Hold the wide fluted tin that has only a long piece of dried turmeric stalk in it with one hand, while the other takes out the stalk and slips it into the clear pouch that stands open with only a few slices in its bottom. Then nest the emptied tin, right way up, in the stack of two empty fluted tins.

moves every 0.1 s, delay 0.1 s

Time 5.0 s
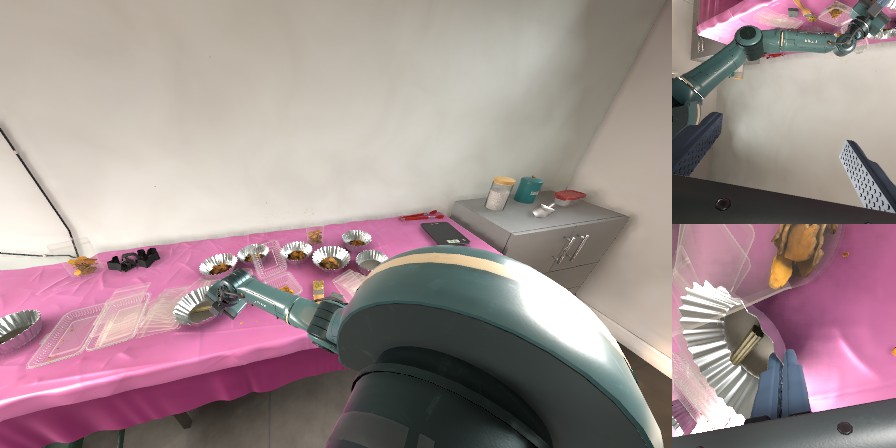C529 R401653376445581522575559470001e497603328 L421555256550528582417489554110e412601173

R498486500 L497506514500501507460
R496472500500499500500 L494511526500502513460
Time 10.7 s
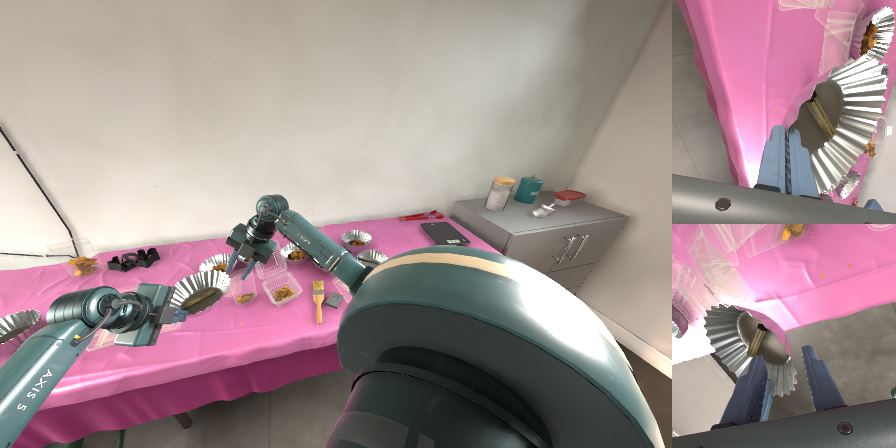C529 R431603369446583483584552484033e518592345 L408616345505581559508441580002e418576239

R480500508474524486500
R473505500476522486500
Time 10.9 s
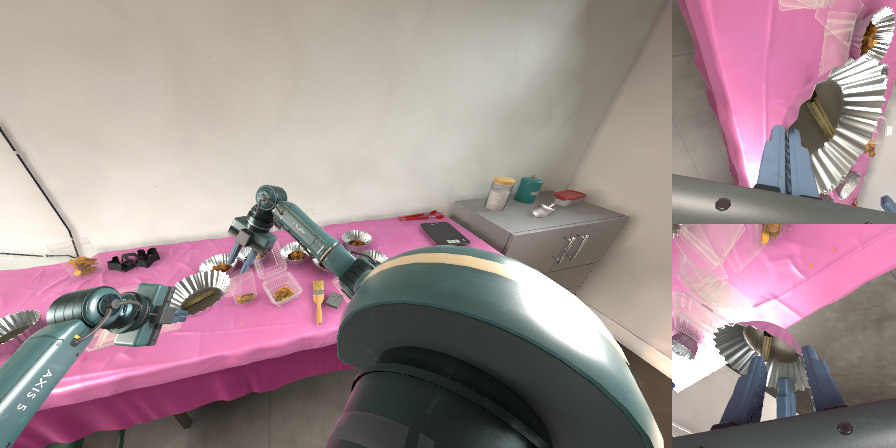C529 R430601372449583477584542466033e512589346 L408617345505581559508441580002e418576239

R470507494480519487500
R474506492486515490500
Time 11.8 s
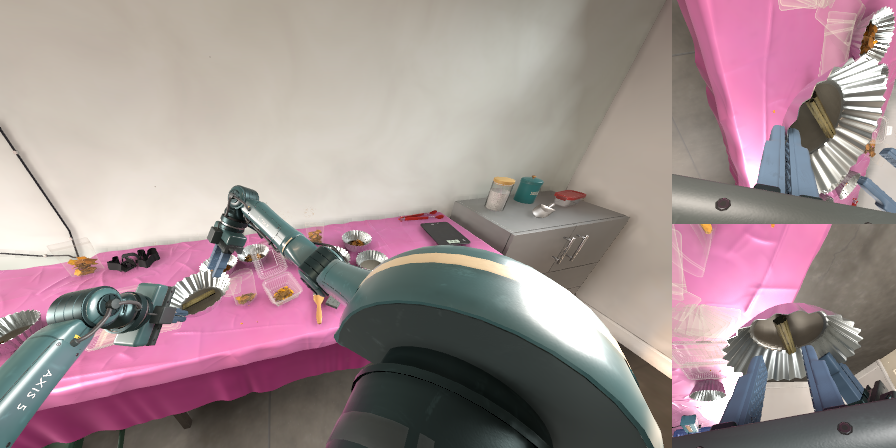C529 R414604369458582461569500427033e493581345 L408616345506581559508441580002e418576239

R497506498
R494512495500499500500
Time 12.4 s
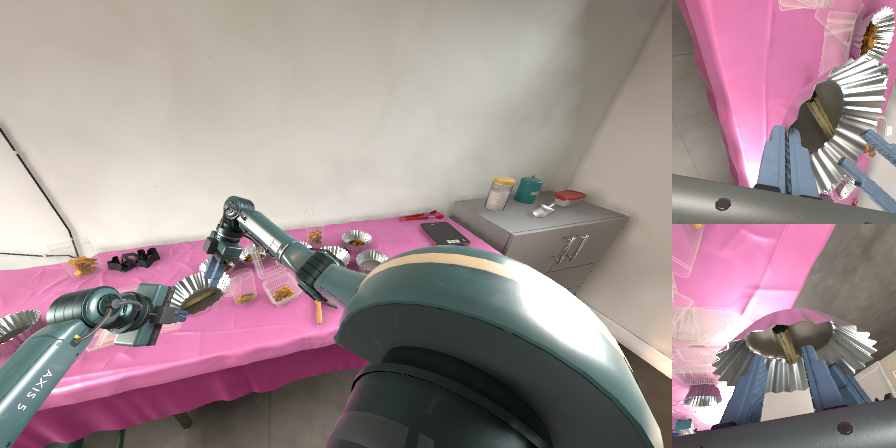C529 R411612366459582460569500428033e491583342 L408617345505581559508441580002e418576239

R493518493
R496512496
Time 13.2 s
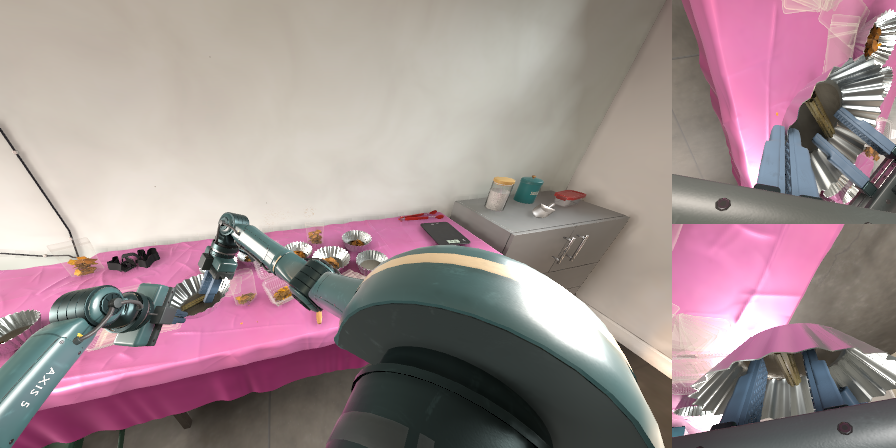C529 R407620363459582460570500429034e488585339 L408617345504582557508443582002e418575240

hold
R500503500501500500500
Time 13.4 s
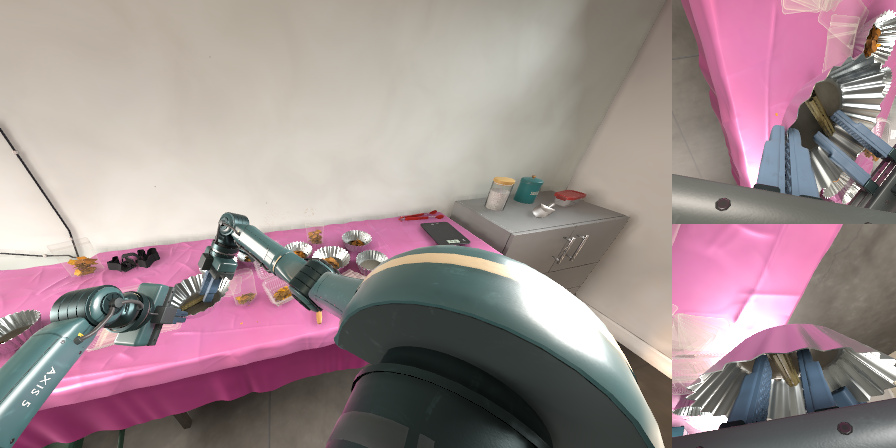C529 R407620363459582459570499429021e488585339 L408617345504582557508443582002e418575240

hold
hold
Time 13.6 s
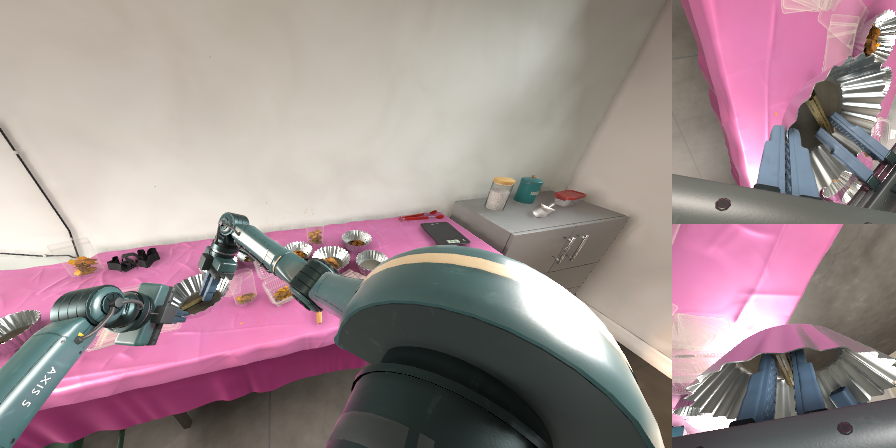C529 R407620362459582459570500429015e488585339 L408617345504582557507443581002e418575240

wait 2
R501498501
R501492502
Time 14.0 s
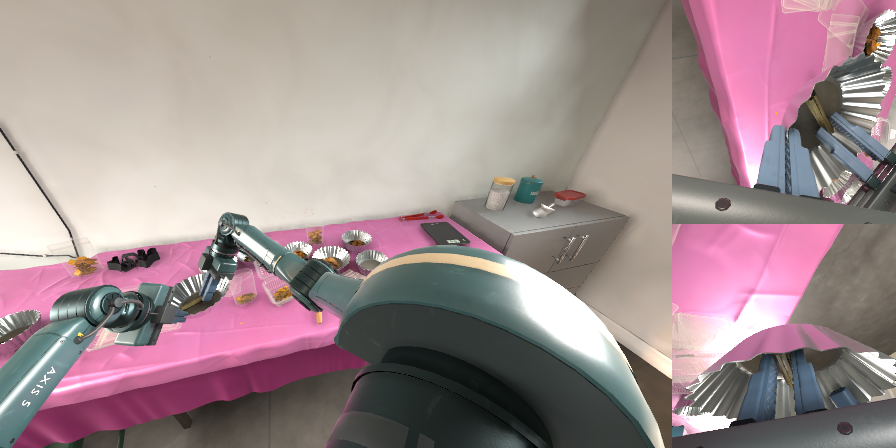C529 R407620363459582459570500429015e488585339 L408617345504582557507442581002e418575240

R502483503501499501500
R504474504502497502500
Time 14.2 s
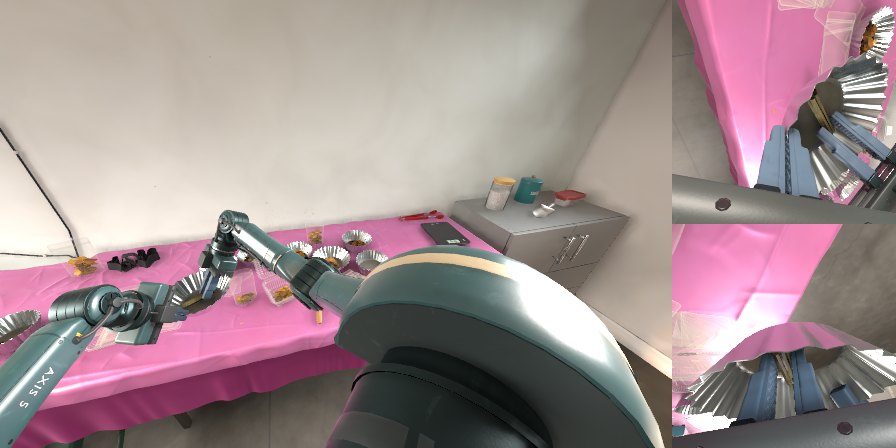C529 R407618363459582460570500429015e489585339 L408616346505581559508441580002e418575240

R507470506506493504500
R510472508511487507500
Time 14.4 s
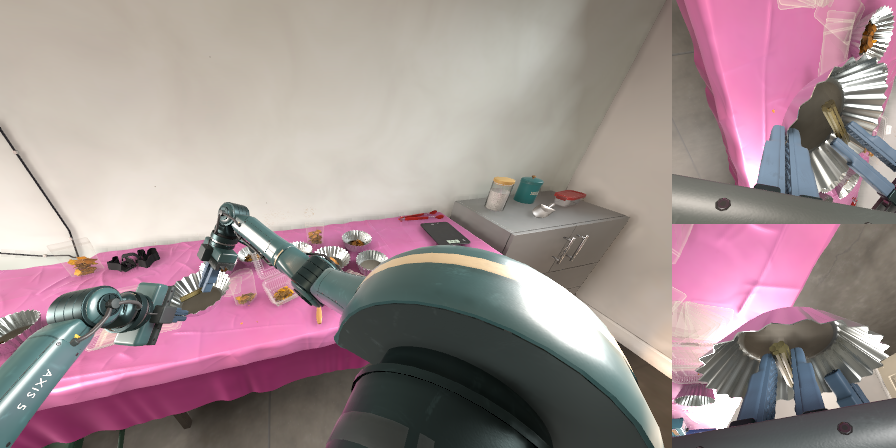C529 R409612364459582461573504431015e489584341 L408616346506581559508441580002e418576239

R513478509517479511500
R514484511521474513500
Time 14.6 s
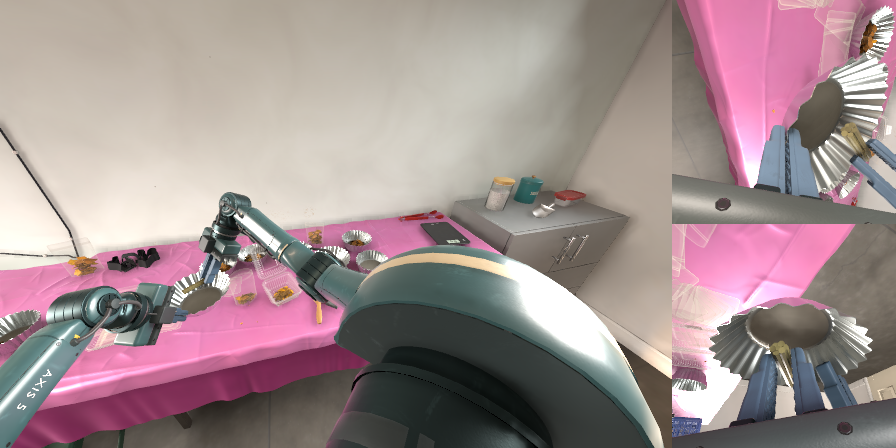C529 R411606366458583465580516442015e492583343 L408616346506581559508441580002e418576239

R515486511523472513500e519503507
R515487511525471513500
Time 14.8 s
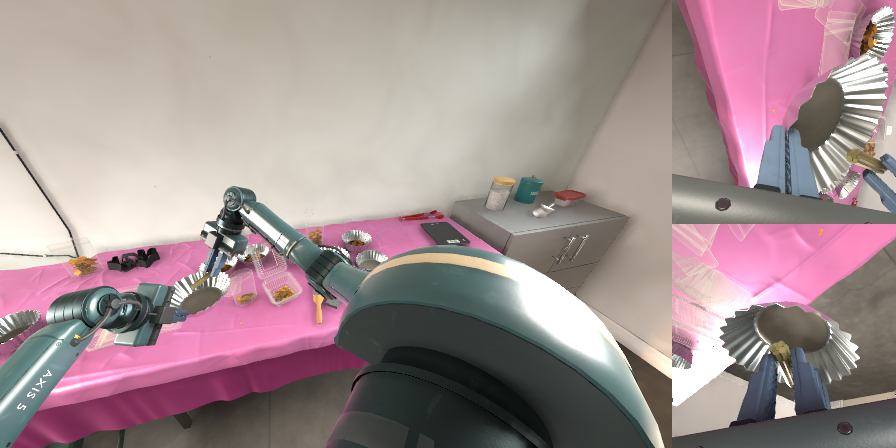C529 R414602369455585470587533463015e496583345 L408616345506581559508441580002e418576239

R515489512526470512500
R516491512526470510500
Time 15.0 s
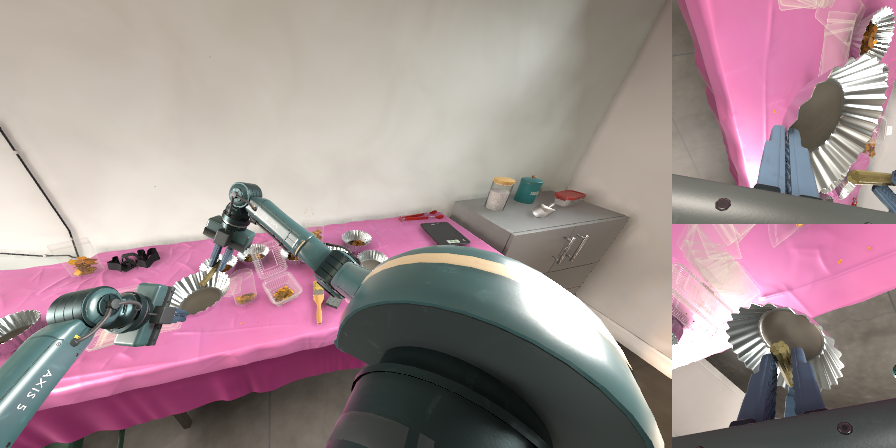C529 R418600371453585477588547491015e501584346 L408616345506581559508441580002e418576239

R516495511526470508500
R515501511526470507500
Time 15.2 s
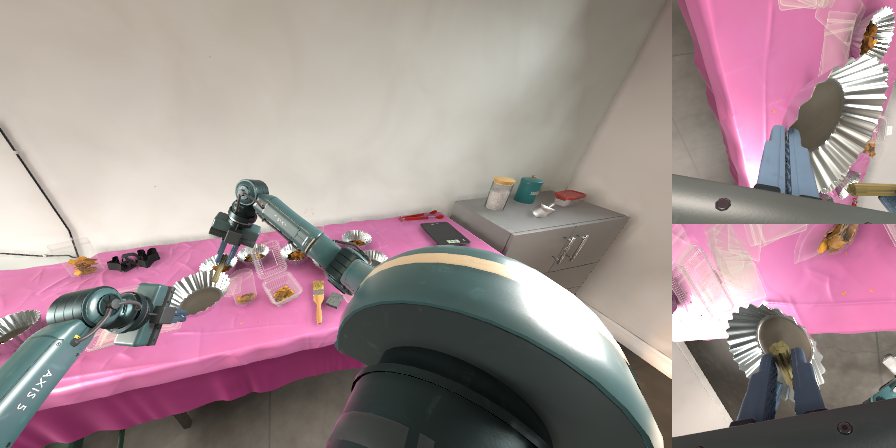C529 R421598373451586483585551514015e506584348 L408617345506581559508441580002e418576239

R515507512527470506500
R516511512528470505500e528505501
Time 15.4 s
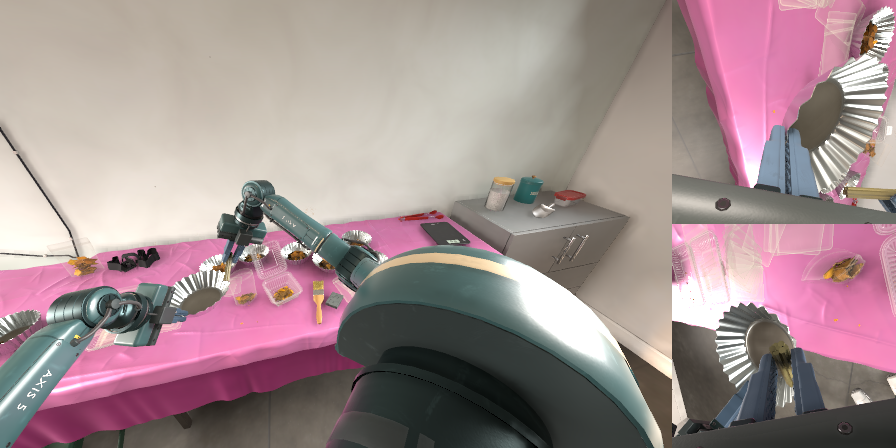C529 R425599376449586491572548550015e512583350 L408617345506581559508441580001e418576239

R516512511528470504500
R515511511528471502500
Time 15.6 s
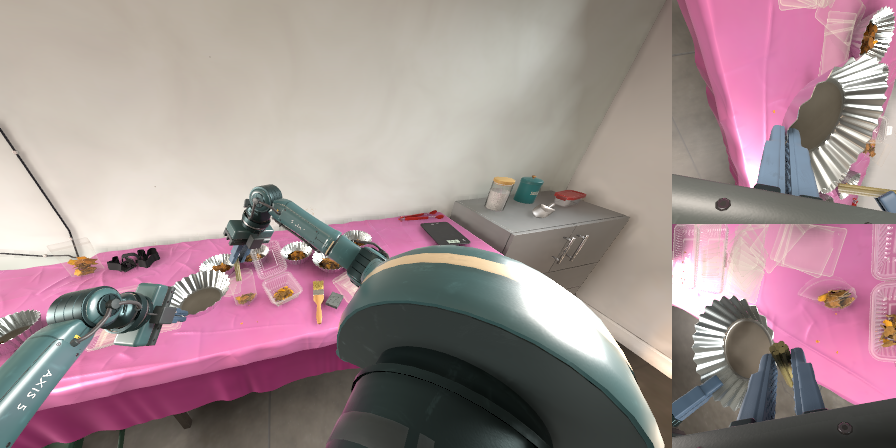C529 R428601379447585498557537573015e518584350 L408617345506581559508441580001e418576239

R514510510526473501500
R512509509522477501500
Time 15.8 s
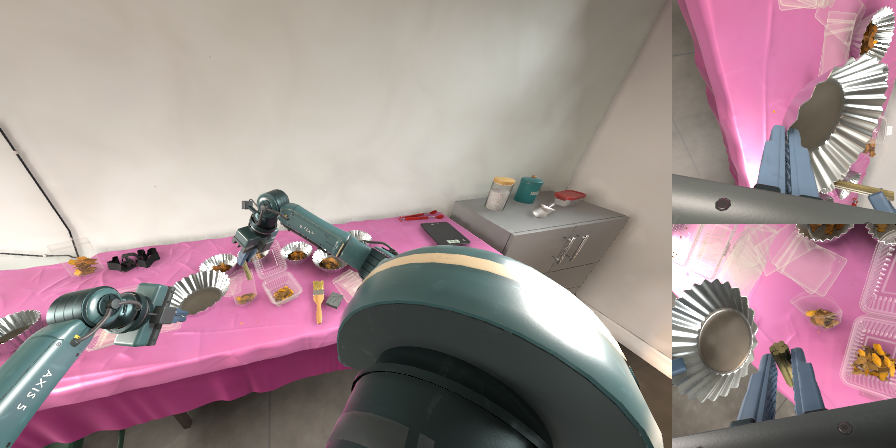C529 R432604381446584504538520590015e525584350 L408616345506581559508441580001e418576239

R508507506515484500500
R505503503509491500500
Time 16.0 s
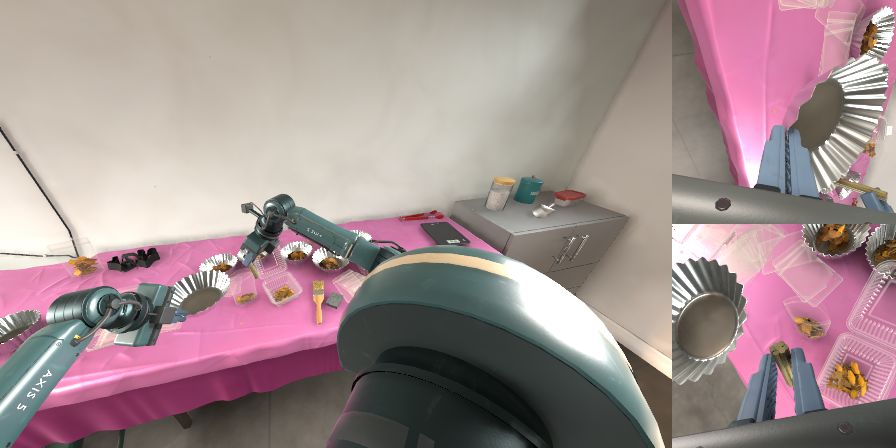C529 R434606383444582509523506597015e530584350 L408616345506581559508441580001e418576239

R502502502504496500500
R501500501501499500500
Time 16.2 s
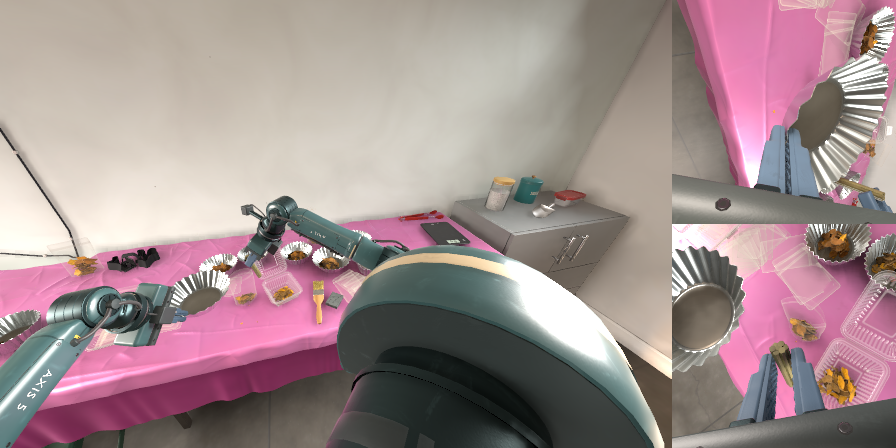C529 R435606383444582510518500598015e532583350 L408617345506581559508441580001e418576239

R500500500
hold
R499500500500500500500
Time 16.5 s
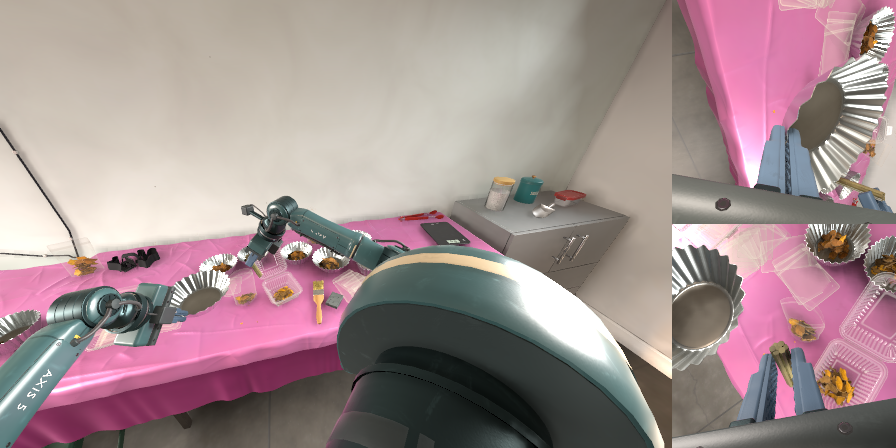C529 R435606383444582510518500598015e533583350 L408617345506581559508441580001e418576239

R495500502500500501500
R489500505501500502500
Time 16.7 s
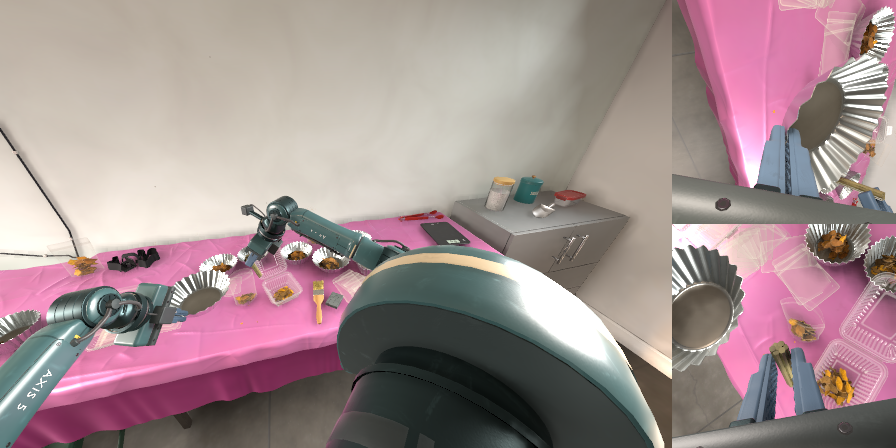C529 R435606384443582510518500598015e533583350 L408616345506581559508441580001e418576239

R480500511501500505500
R471501516501500507500
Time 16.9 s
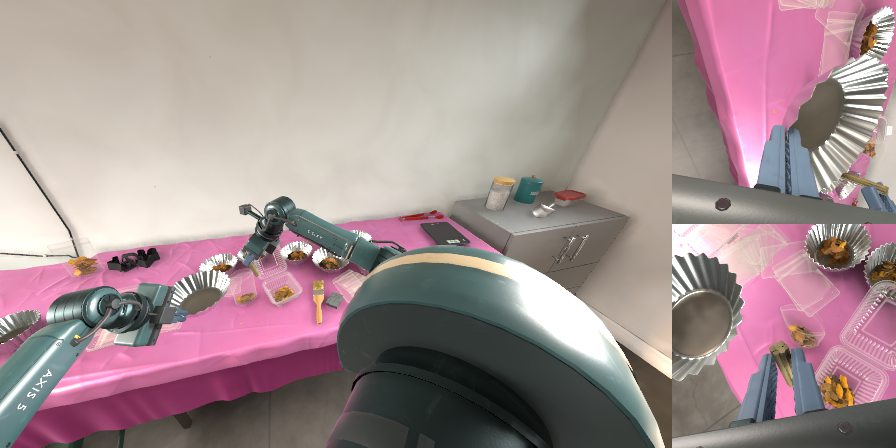C529 R431606385442580511518500598015e531584350 L408616345505581559508441580001e418576239

R466503518502500508500
R466505518502500508500
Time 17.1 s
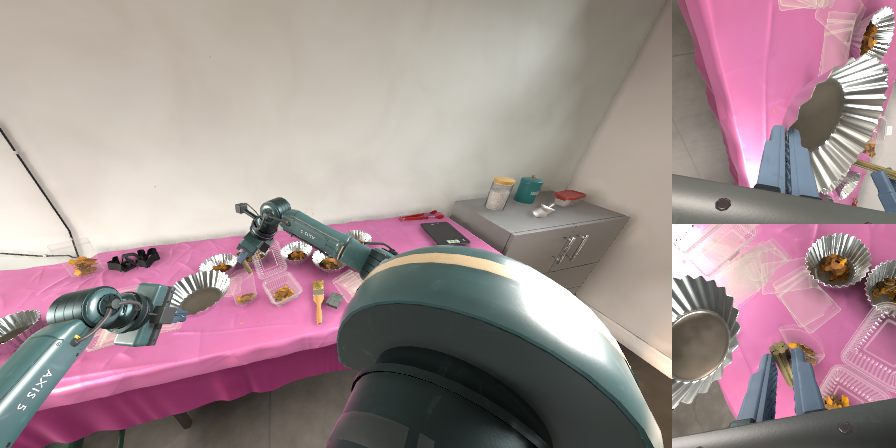C529 R424607389437577511518501598015e525585350 L408616345505581559508441580001e418576239

R475511514502500507500
R485519509501500505500
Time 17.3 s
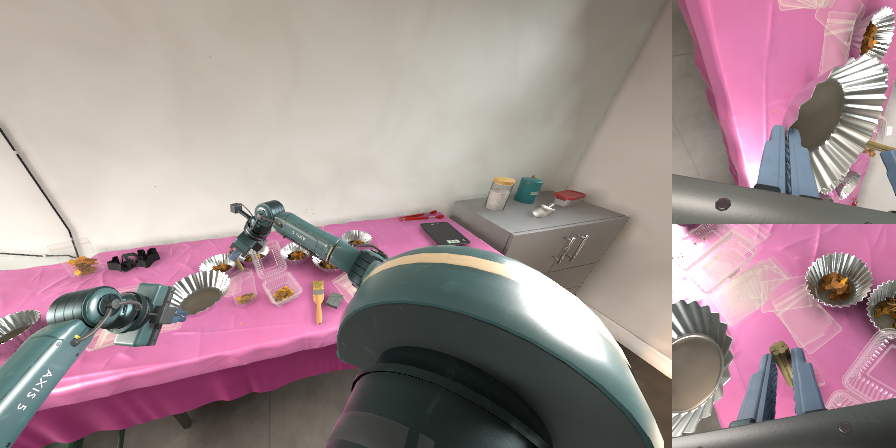C529 R417608393433573512517500598015e519586349 L408617345505581559508441580001e418576239

R495524505
R500526501e499511493
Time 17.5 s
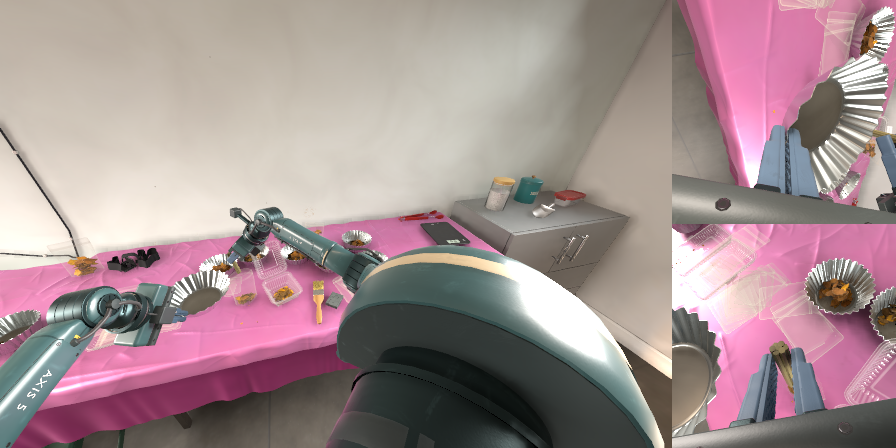C529 R415612394431571512517500598015e516587348 L408616345505581559508441580001e418576239

R502525499e501511493
R502522499e501508494
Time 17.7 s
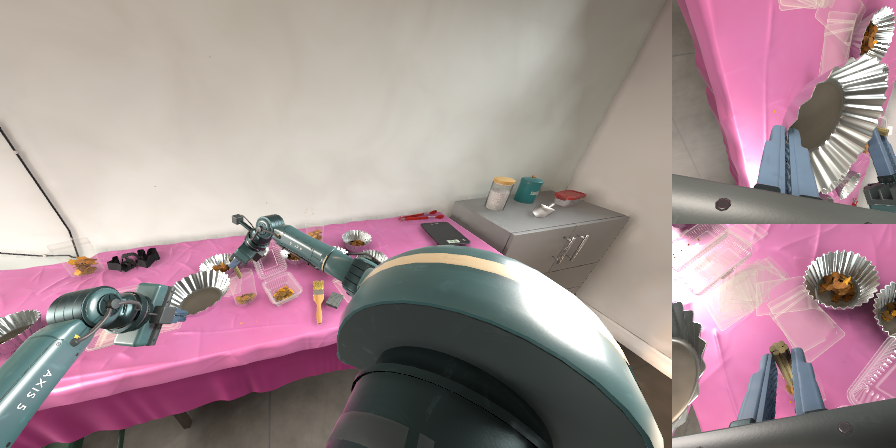C529 R415619394430571512517500598015e515589347 L408616345506581559508441580001e418576239

R502518500
R502515500
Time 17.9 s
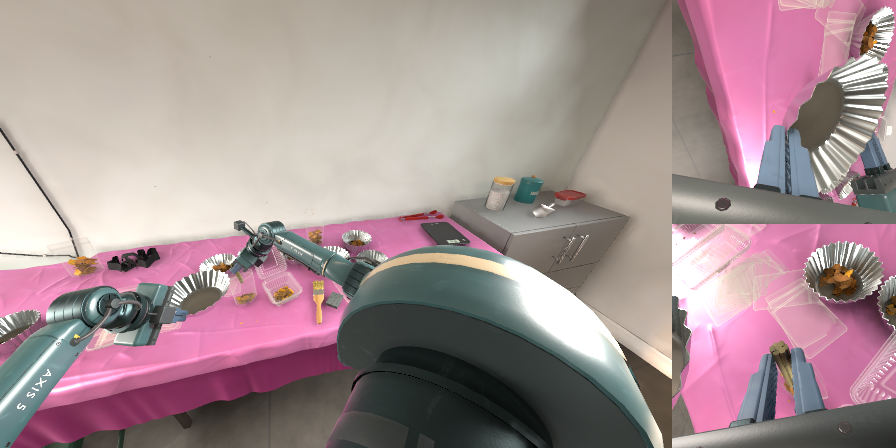C529 R415623394430571512518500598015e516591345 L408616345505581559508441580001e418576239

R501510500501500500500
R501506500500500500510
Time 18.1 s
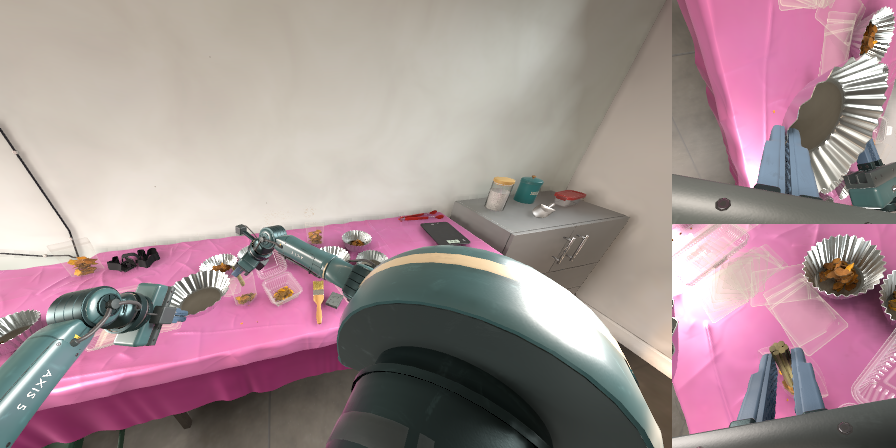C529 R416626394430571512518500598015e516592345 L408617345506581559508441580001e418576239

hold
R500500500
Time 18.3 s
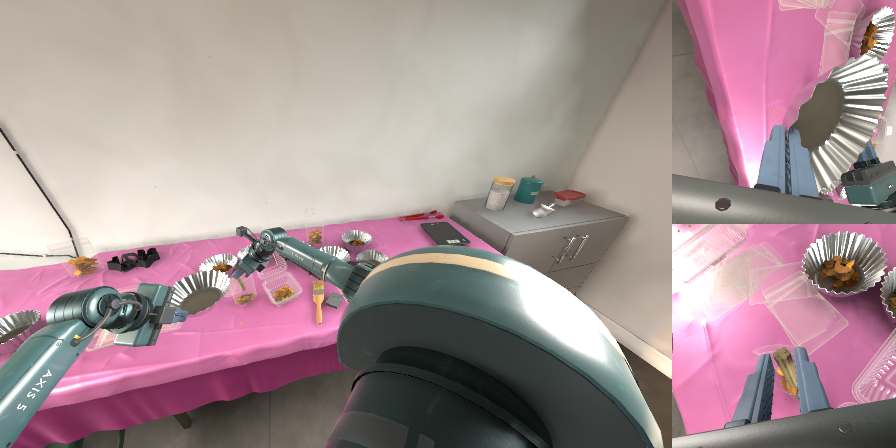C529 R416627394430571512518500598020e516592344 L408617345506581559508441580001e418576239

hold
hold
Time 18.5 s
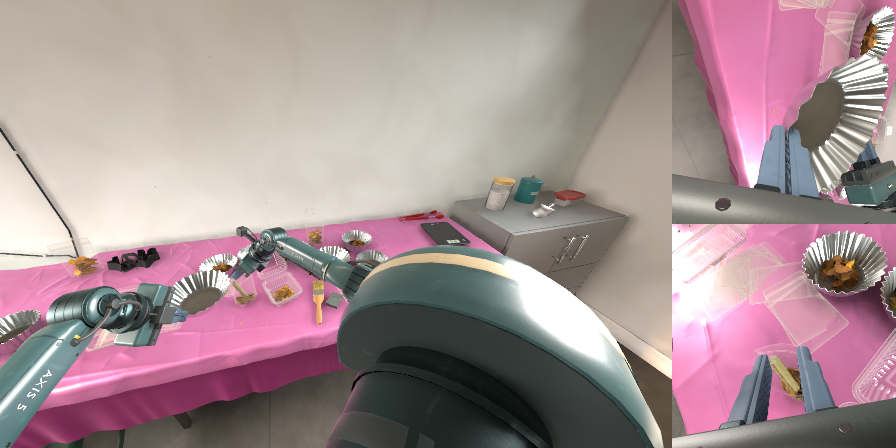C529 R416627394430571512518500598025e516592344 L408617345506581559508441580001e418576239

hold
R501496500
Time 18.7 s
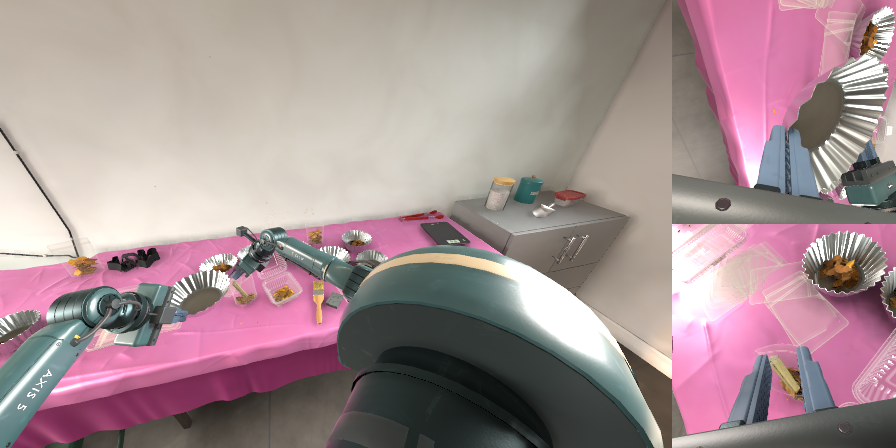C529 R416627394430571512518500598025e516592344 L408617345506581559508441580001e418576239

R502490499501500500500
R504482498502499499500
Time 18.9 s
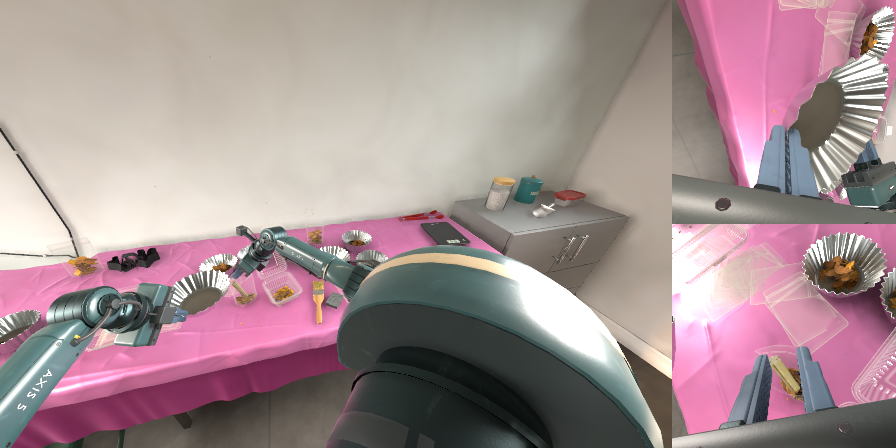C529 R416626394430571512518500598025e516592345 L408617345506581559508441580001e418576239

R507476495503496499500
R509472490508489498500
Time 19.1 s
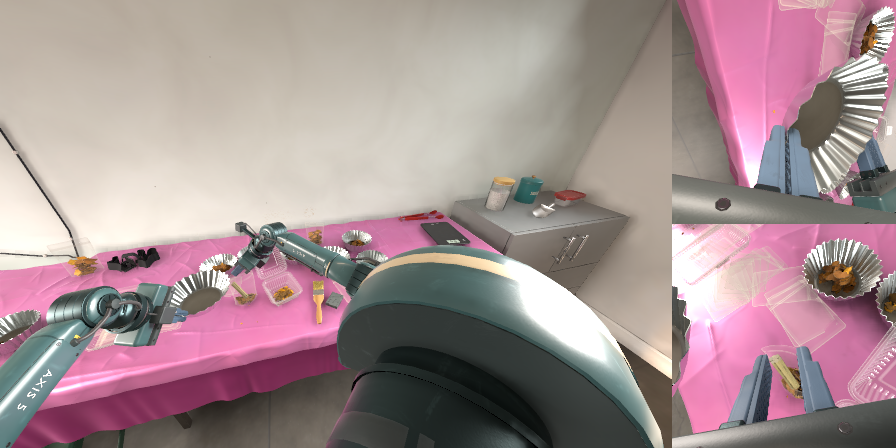C529 R417621393431571513516498599025e518591345 L408616345506581559508441580001e418576239

R511473485513483495500
R513476480518477494500
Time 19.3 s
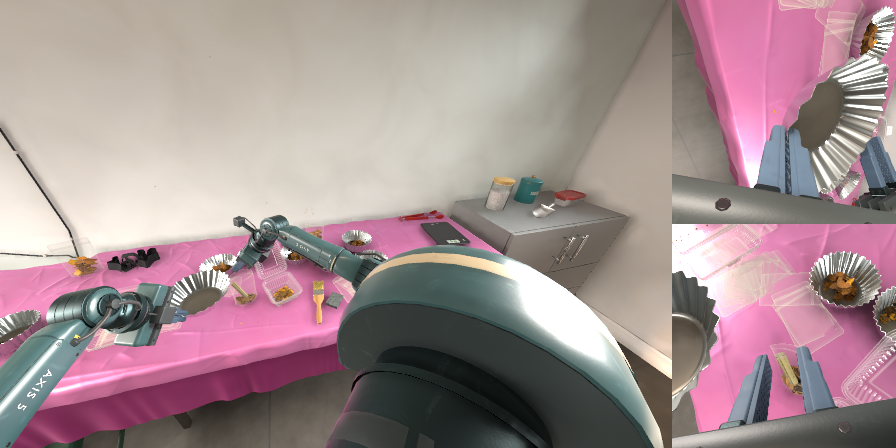C529 R419617392431571512510493599025e521589347 L408617345506581559508441580001e418576239

R514480477521473493500
R514482475522471493500
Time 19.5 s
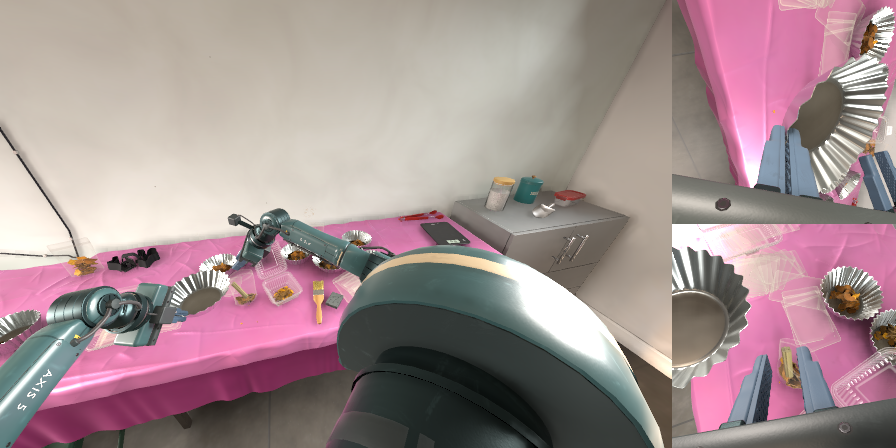C529 R423610386432573510487475596025e525587349 L408617345506581559508441580001e418576239

R513482474522470493500
R512485473522470493500e514489504
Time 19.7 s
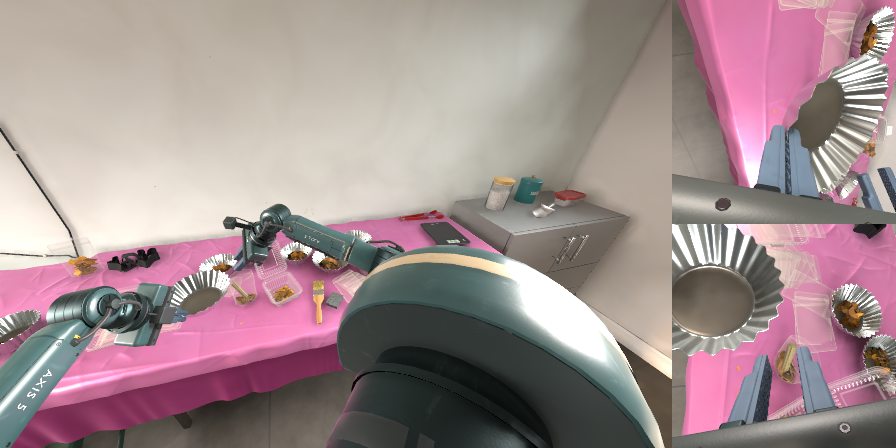C529 R426606380434575508465460585025e530583351 L408616345506581559508441580001e418576239

R511489473521469494500 Le502502502
R508496472521469494500
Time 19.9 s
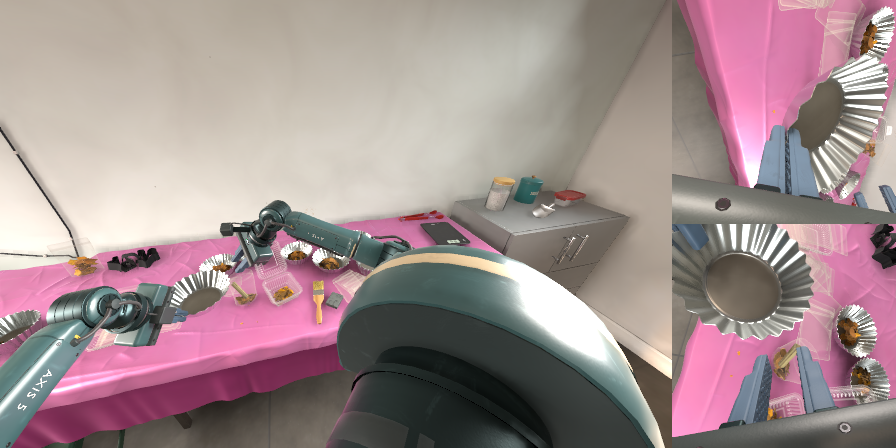C529 R428603374436577507445449566025e533581352 L408616345505581559508441580001e418576239

R506500472520470494500 L500500500
R505502474518472495500
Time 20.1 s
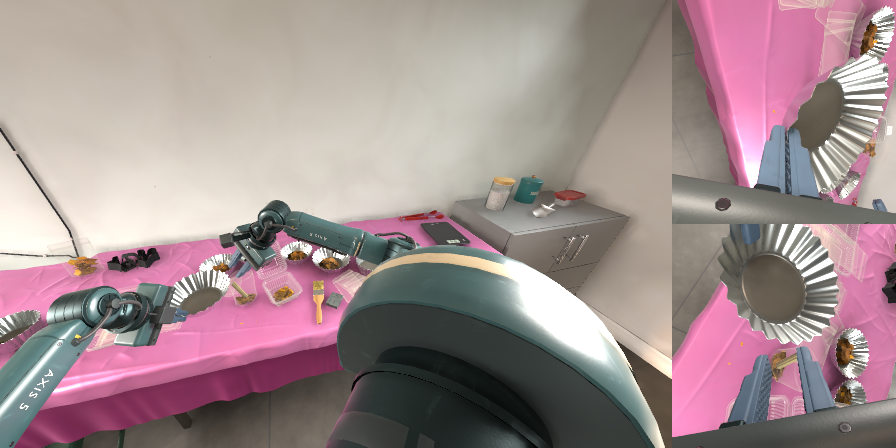C529 R430603368438579505430442543025e536579352 L408616346506581559508441580001e419576239

R504503477515475496500
R502503483511482497500
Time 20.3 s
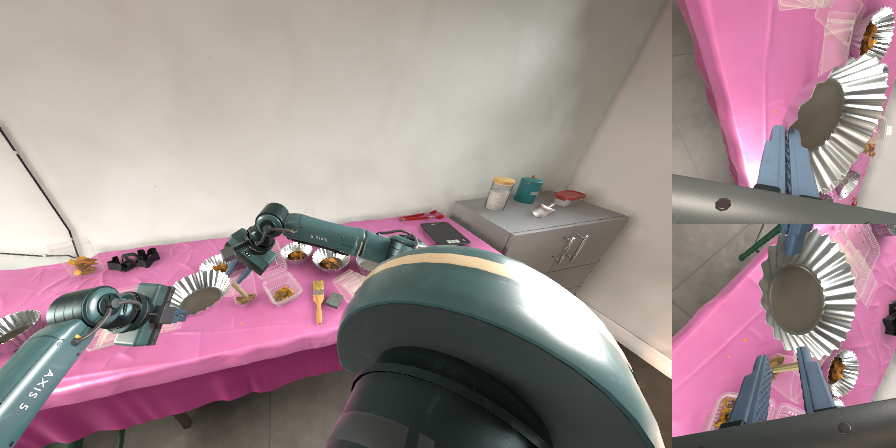C529 R431603362440580503422441519025e537577353 L408616346506581559508441580001e419576240

R501502490506490499500
R500500496503496500500
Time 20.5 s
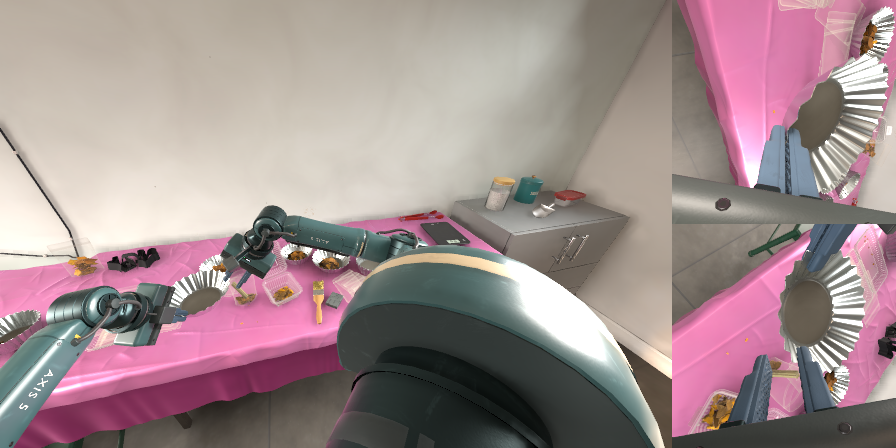C529 R432604359441581502419441506025e537577353 L408616346506581559508441580001e418576239

R500500499
hold
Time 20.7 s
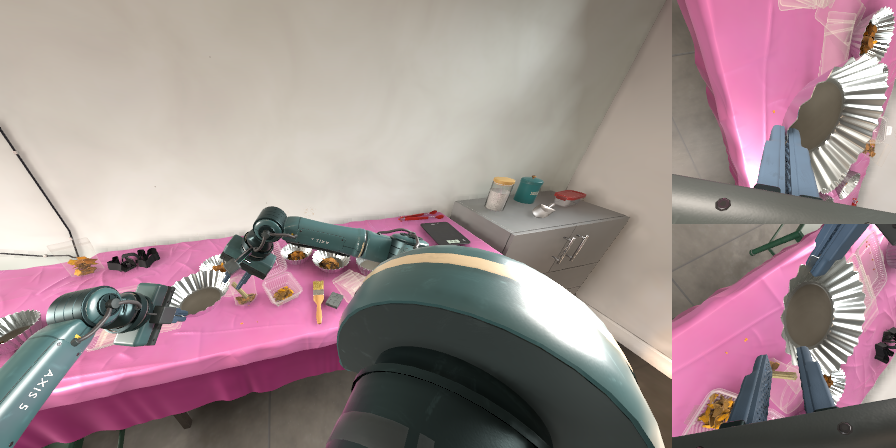C529 R432604359441581503419441503025e538576353 L408616345505581559508441580001e418576239

hold
R498503500
R495506500
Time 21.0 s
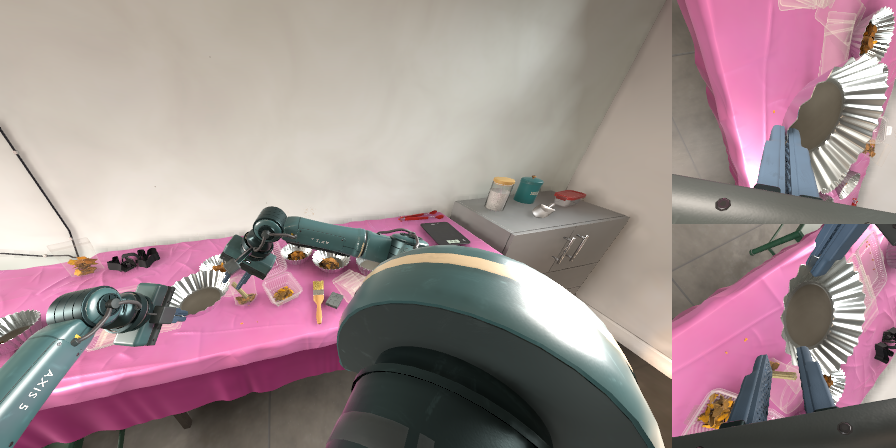C529 R432604359441581503419441503025e538576353 L408616345505581559508441580001e419576239

R491512500
R488516500
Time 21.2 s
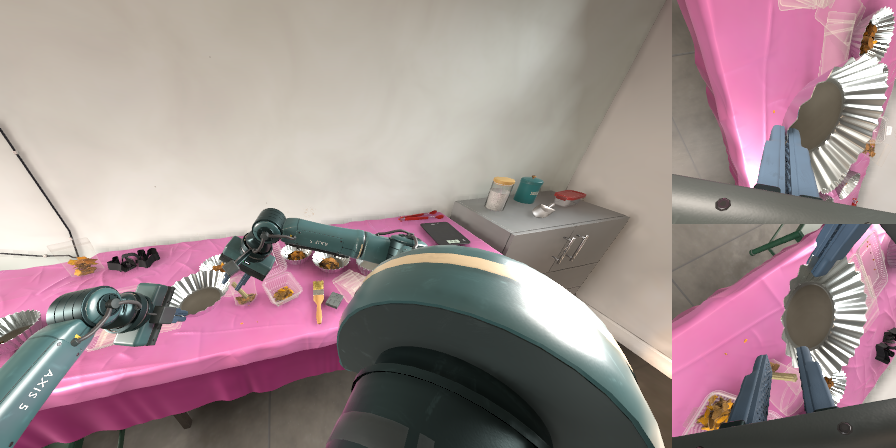C529 R431605358441581502419441503025e537577353 L408616345505581559508441580001e418576239

R486518500
R486519500
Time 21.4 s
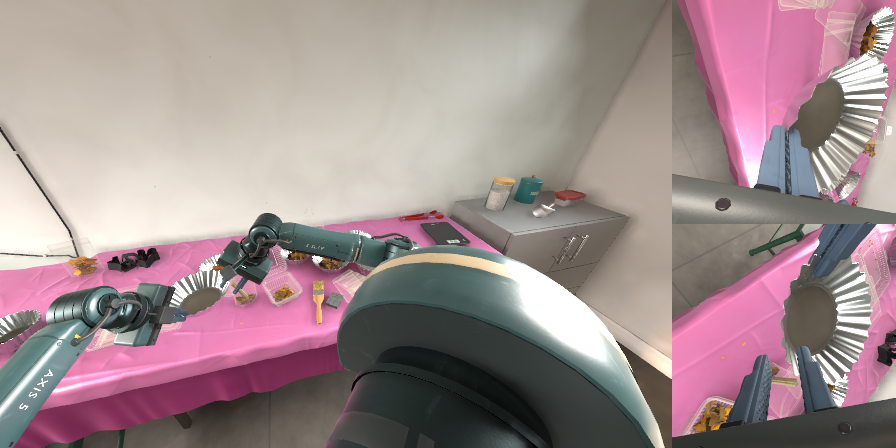C529 R428609358441581502419441503025e534580352 L408616345505581559508441580001e418576239

R489515500500500500500
R492512500
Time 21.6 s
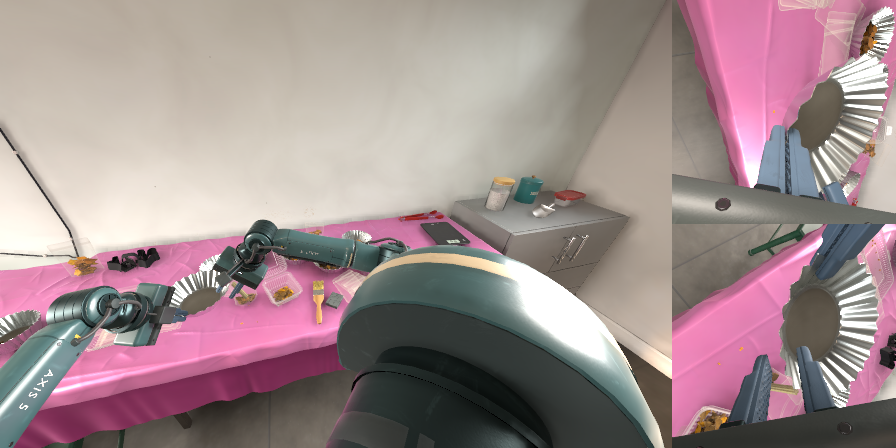C529 R425613358441581502419441503025e531582351 L408616345505581559508441580001e419576239

R495507501
R497504500
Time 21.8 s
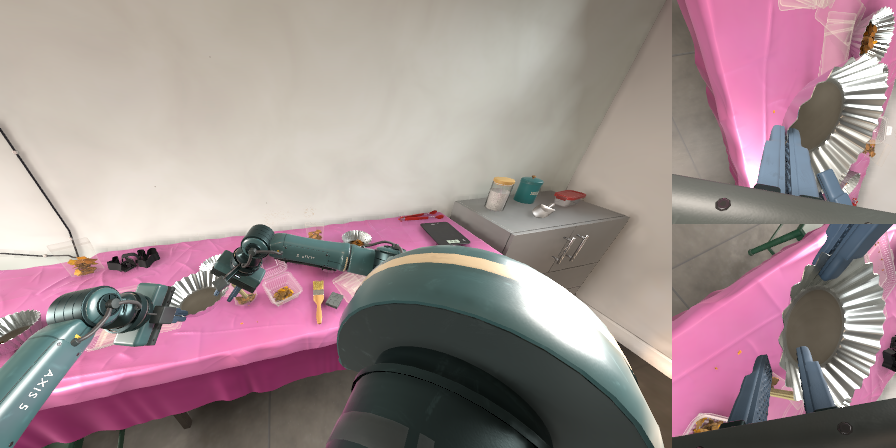C529 R423615358441581502419441503025e530583351 L408616345505581559508441580001e419576239

R499502500
hold
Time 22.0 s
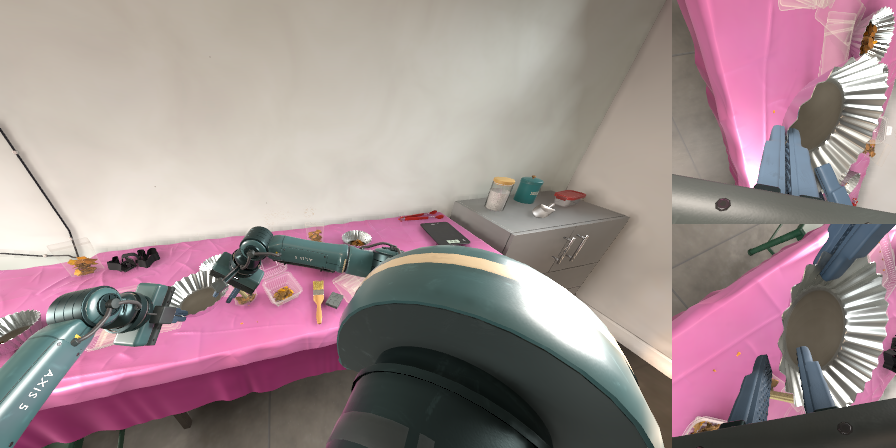C529 R422616359441581502419441503025e529584350 L408616345505581559508441580001e419576239

hold
R500500500500500500475
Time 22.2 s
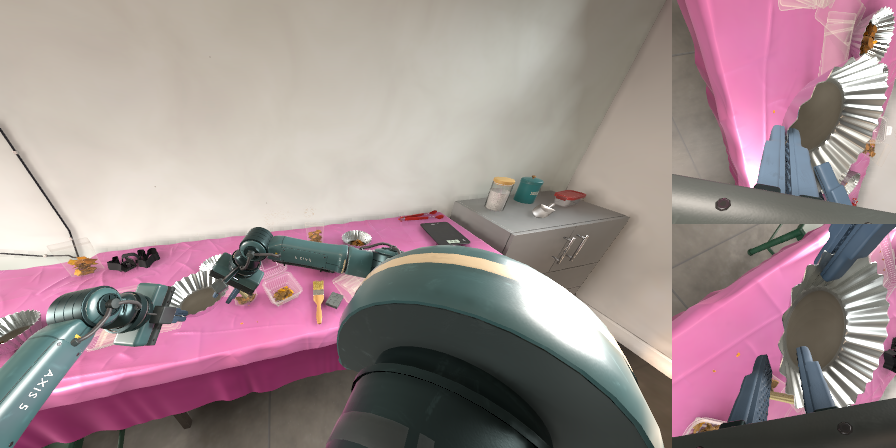C529 R422617359441581502419441503025e529584350 L408616345505581559508441580001e419576239

hold
hold
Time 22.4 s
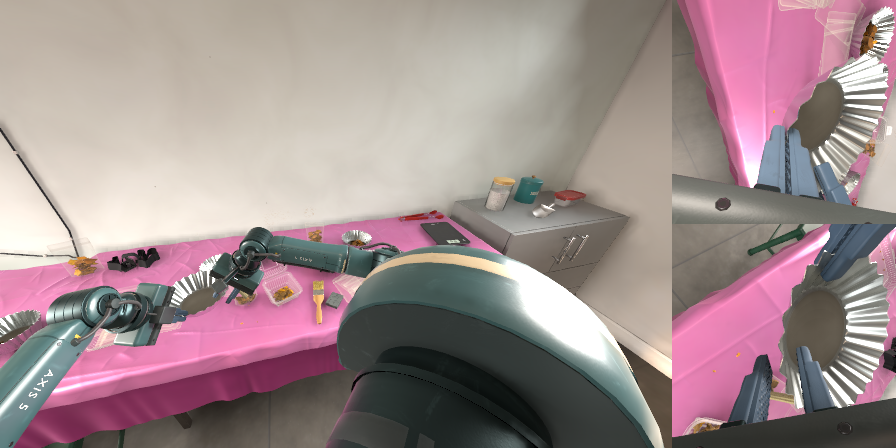C529 R422617359441581502419441503020e529584350 L408616345505581559508441580001e419576239

hold
hold
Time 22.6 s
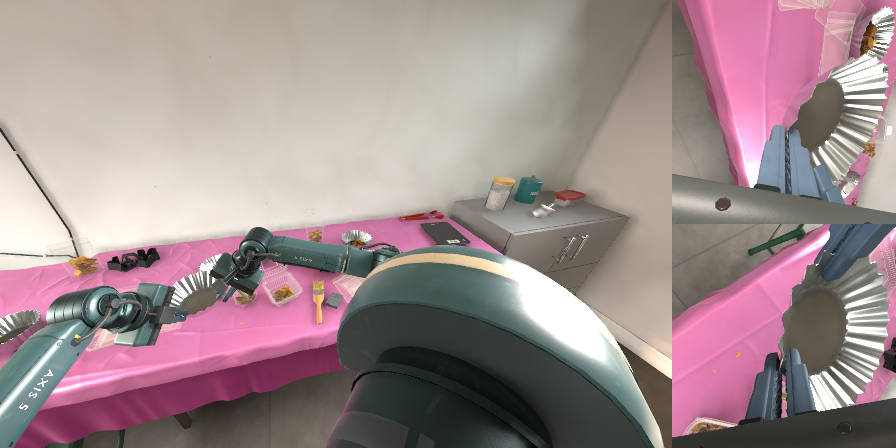C529 R422617359441581502419441503003e529584350 L408616345506581559508441580001e419576239

hold
hold
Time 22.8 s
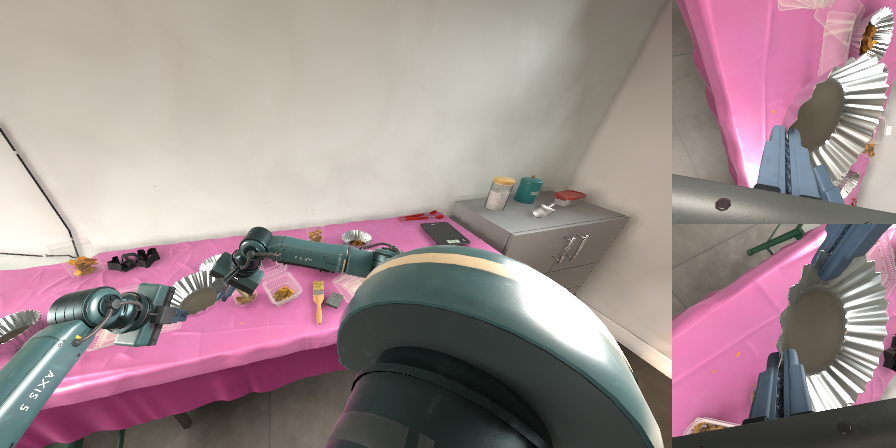C529 R422616359441581502419441504002e529584350 L408616346505580559507441580001e418577239

hold
L500500500499500500514
hold
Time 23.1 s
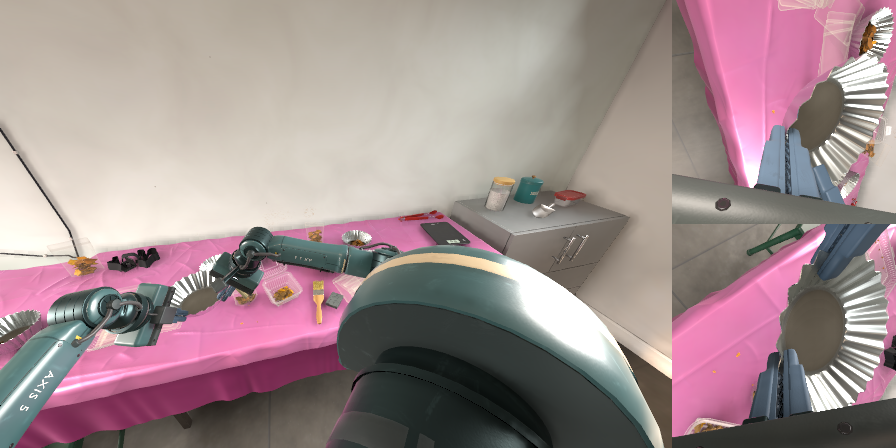C529 R422616359441581502419441505002e529584350 L408616346505580559507441580001e418577239

hold
hold
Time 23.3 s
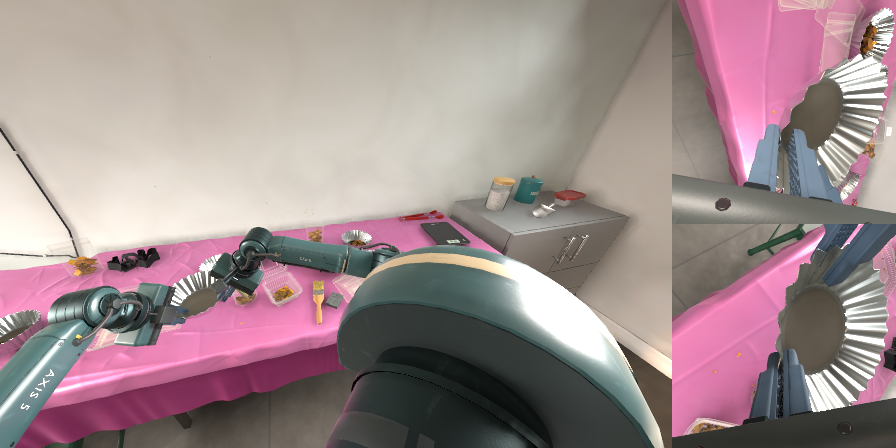C529 R422617359441581502419441503002e529584350 L408616346505581559507441580015e419576240

L500498498500501500510
L499494496
